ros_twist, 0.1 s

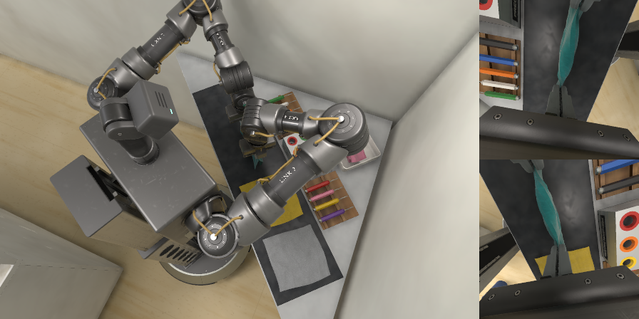R 339 -82 922, 1 0 -100, 93 -37 0, 2. L 385 43 921, 0 0 -100, -93 37 0, 2. Base. Camera 67 -393 1969, 19 30 -93, 76 -65 -6

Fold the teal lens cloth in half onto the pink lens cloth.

right_twist: {linear: {x: 0.084, y: 0.007, z: 0.091}, angular: {x: 0.00, y: 0.01, z: 0.39}}
right_gripper: {position: 0.005}
left_twist: {linear: {x: 0.036, y: 0.013, z: 0.093}, angular: {x: 0.00, y: 0.00, z: 0.38}}
left_gripper: {position: 0.005}
cmd_vel: {linear: {x: 0.000, y: 0.000}, angular: {z: 0.00}}
